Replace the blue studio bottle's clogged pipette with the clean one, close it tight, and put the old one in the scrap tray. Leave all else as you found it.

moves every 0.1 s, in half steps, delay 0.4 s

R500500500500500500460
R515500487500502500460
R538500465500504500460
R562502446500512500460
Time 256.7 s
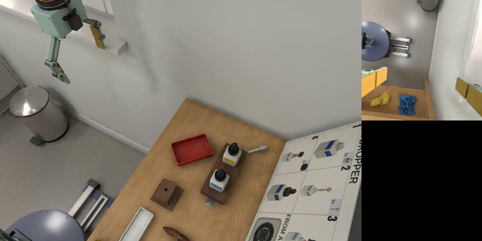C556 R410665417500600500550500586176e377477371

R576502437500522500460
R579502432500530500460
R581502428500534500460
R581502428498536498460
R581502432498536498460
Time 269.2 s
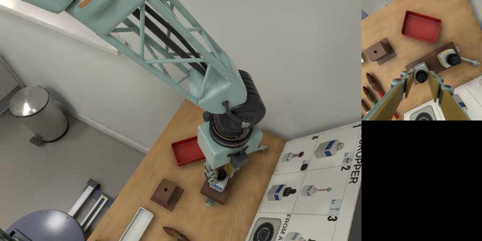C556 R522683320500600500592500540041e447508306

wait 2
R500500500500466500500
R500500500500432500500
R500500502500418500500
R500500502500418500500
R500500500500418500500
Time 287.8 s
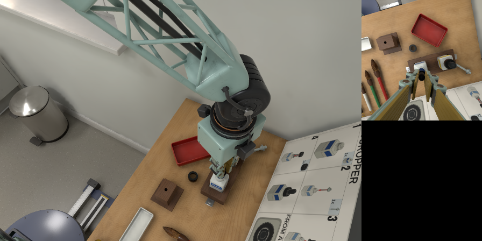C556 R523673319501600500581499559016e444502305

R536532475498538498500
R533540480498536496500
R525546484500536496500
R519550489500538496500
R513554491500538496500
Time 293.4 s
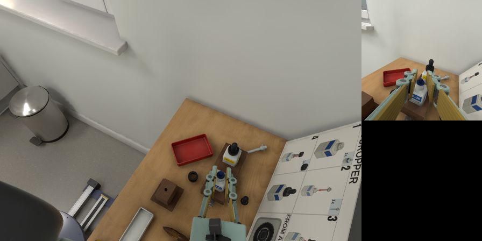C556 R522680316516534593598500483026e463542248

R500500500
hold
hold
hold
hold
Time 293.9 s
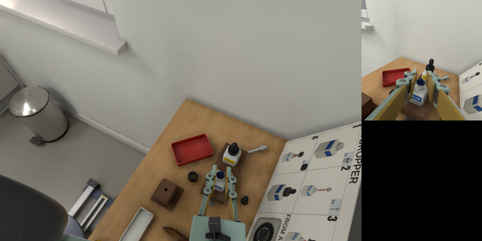C556 R522681317516534593598500482026e463543249

R500496500
R500482500
R500462500
R500444500
R500432500
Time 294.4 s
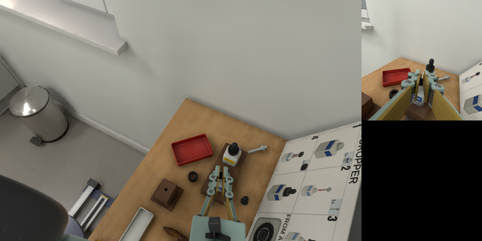C556 R522681317516534593598500482008e463543249

R500428500
R498436502
R497462516498502504500
R494490530493504509500
R493512539485510515500
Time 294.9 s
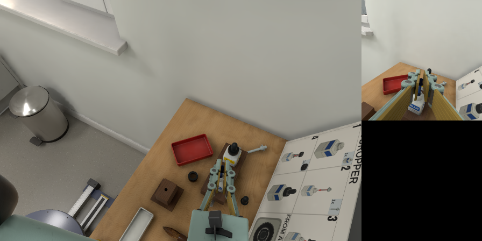C556 R522666317517535592598500482008e458530250

R493518537477514522500
R490518535472516524500
R492518533470516524500
R492520533470516524500
R492520533470516526500
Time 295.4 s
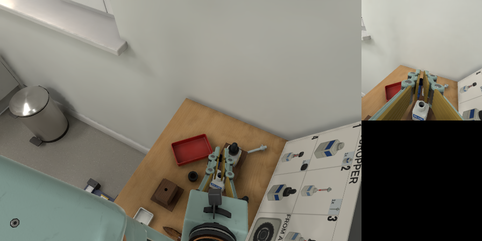C556 R520663323518542589597507477008e455522256

R492520533470516526500
R492520533470516524500
R492522533470516524500
R492522533470516524500
R492520533472516524500
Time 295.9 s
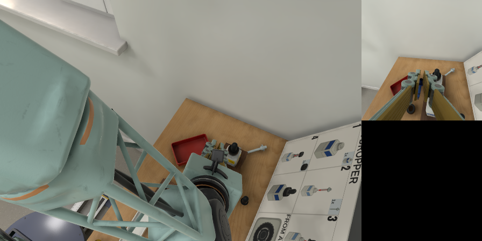C556 R518668332518566573589521459008e450509272

R494520530471516522500
R492520529473514522500
R494520528475514520500
R494522526475514520500
R494522526475514522500
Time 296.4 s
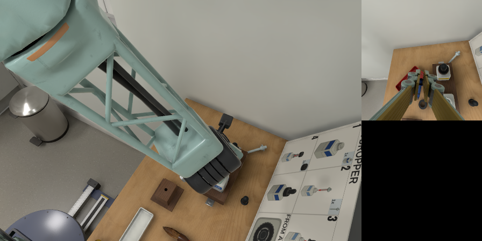C556 R516675342509586550574528439008e445503293

R492524527475514522500
R492526527473516522500
R492530527472516524500
R494532525472516524500
R493536521474514524500
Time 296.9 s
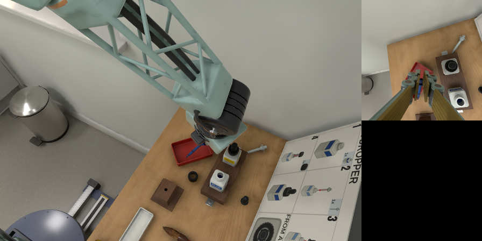C556 R515679348497594533561528426008e446505305

R493544519477512520500
R495546514483510515500
R496528506
R498508500
hold
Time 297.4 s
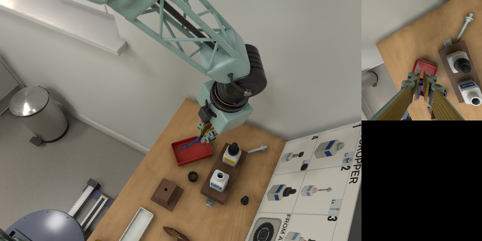C556 R513689355478597510543518412008e452523323

hold
R500520500
R500536500
R500544500
R498538500
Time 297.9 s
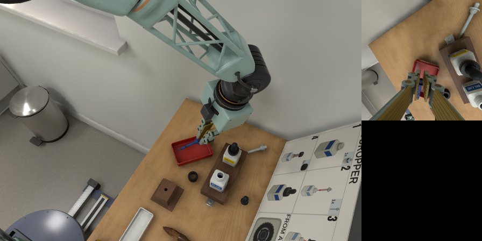C556 R512692356475597507540517410008e453527325

R500528500
R500520500
R500510500
hold
hold
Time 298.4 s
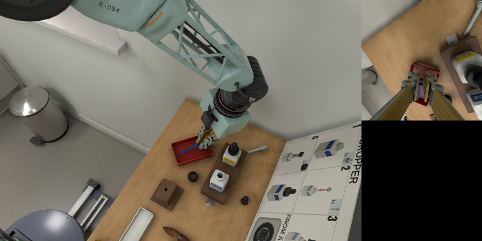C556 R512701356475596507540517410008e456534326

hold
R500500500500500500512
hold
hold
hold
hold
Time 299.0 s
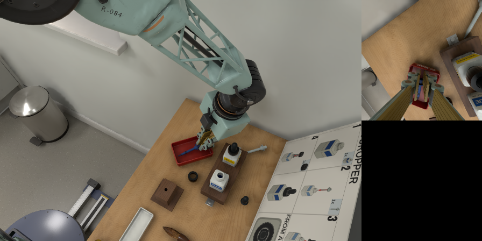C556 R512703356475597507540517410008e457535326

hold
R500484500
R500454500
R506424500500502498506
R514410499502504496500
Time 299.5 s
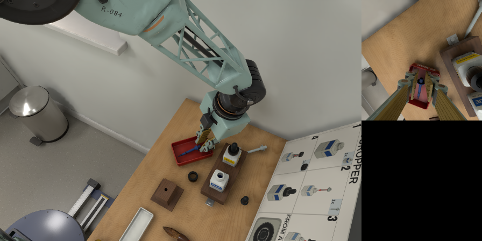C556 R512703356475597507540517410020e457535326

R532412498504506496500
R560422496507508491500
R584444494507510489500
R598468493507510489500
R608490494509510489500
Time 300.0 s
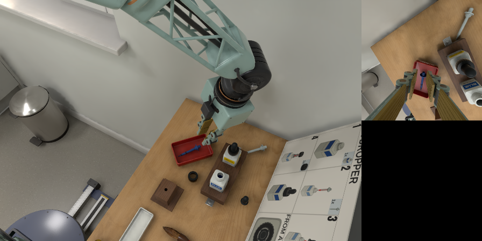C556 R514687356478597508539516409026e452524324

R610504492509512487500
R610514492509512485500
R608526494511512483500
R602542493511512481500
R590560494509512481500
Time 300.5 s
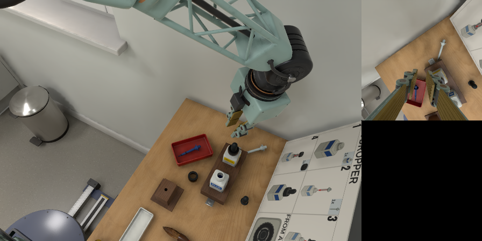C556 R538676354488598516532519407026e454524317

R568568497507508483500
R540572499507506487500
R518554499
R506526500
hold
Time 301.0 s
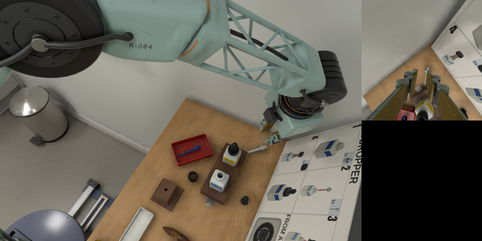C556 R564685352500597523525522406026e463543312

hold
hold
R498520502500500498491
R498534502
R498542502
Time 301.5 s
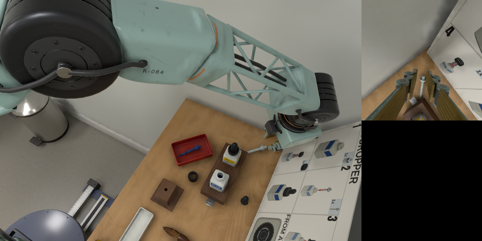C556 R568694352504597526524524406026e466551311

R500532502
R500524500
R500518500
R500510500
R500502500
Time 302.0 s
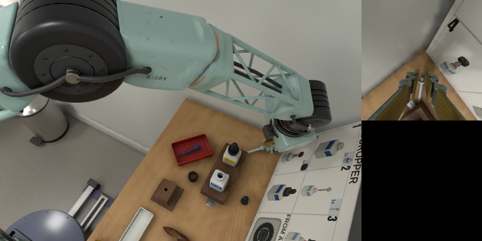C556 R568701352505597526525524406017e467553311

R500500500
R500500500500500500483
hold
hold
hold
hold
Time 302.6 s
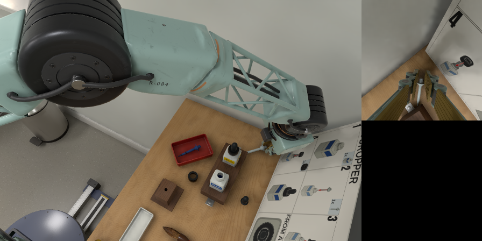C556 R568704352505596526525524406017e467556311

hold
R500492500
R502476500
R502460502
R502450502
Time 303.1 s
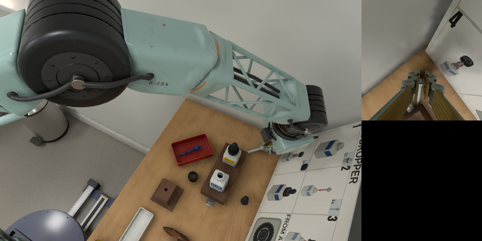C556 R568704352505597526525524406008e467556312

R498442500502498498500
R496426496507494489500
R489424493515488481500
R487434491518486477500
R485450489518486477500
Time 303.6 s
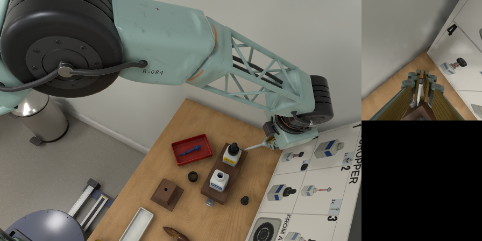C556 R568693353507596526525524406008e465548311

R483458485519486479500
R481462483517486479500
R481466483517488481500
R479470481517488481500
R477474482517488483500
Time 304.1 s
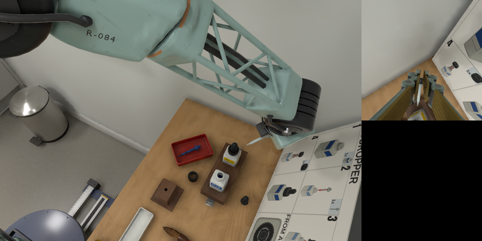C556 R565677350523588541541529414008e457525303

R475474480517488481500
R473478480517486481500
R470480476517486479500
R466482472518486477500
R460484469522484474500
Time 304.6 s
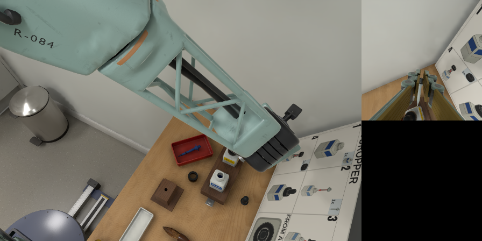C556 R559670346533578553554531422008e454516295

R458488467524482472500
R458492467524482472500
R456492467524480472500
R456494467524480472500
R455496465524480472500
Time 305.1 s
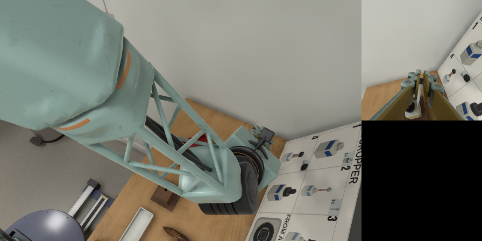C556 R549664338543558569571526434008e453513280

R453498465526480470500
R452498467526480470500
R452498467526480470500
R451500465524480472500
R449500463524482474500
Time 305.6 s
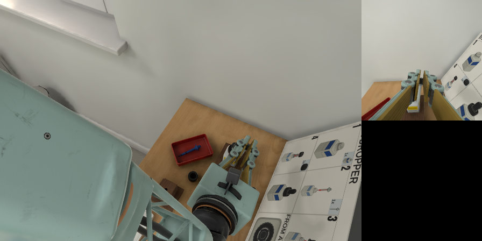C556 R538662329544536582584517448008e456521266

R447498462521486479500
R454498467513490485500
R473500482508492493500
R490502497
hold
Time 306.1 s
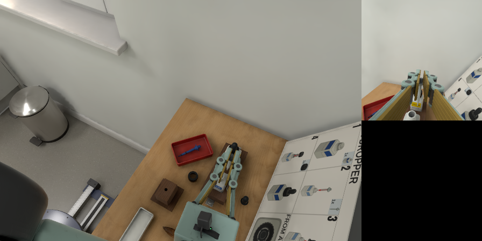C556 R526661320538509592592502462008e462538250

hold
hold
hold
hold
hold
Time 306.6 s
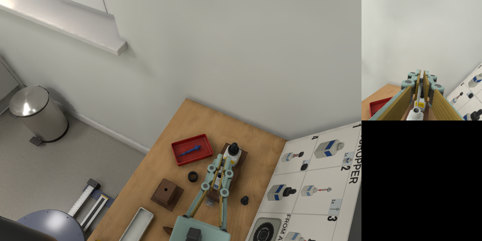C556 R521661316535503594594500465008e462544244

R498518500
R498536500
R500550500
R500554500
R500556500
R502552500
R500544500
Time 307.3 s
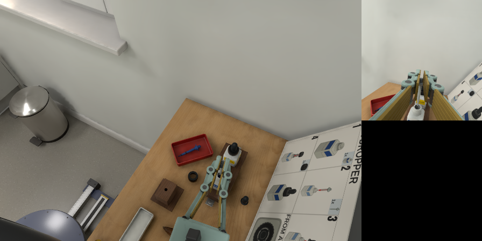C556 R520665316534504594594500466008e464547244

R500536500
R498526500
R500518500
hold
R500504500
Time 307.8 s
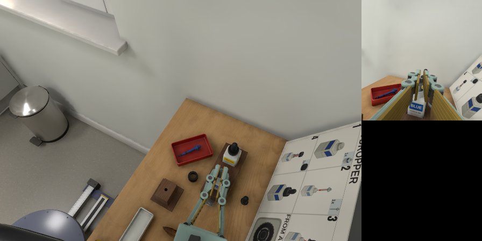C556 R521679316534503594594500466008e467561243

hold
hold
R500502500498500500515
hold
hold
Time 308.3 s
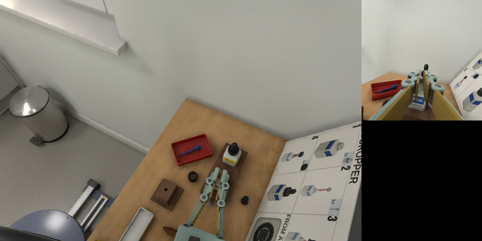C556 R521683316535503594594500465008e468565243

R500502500
hold
hold
R500492500
R500476500
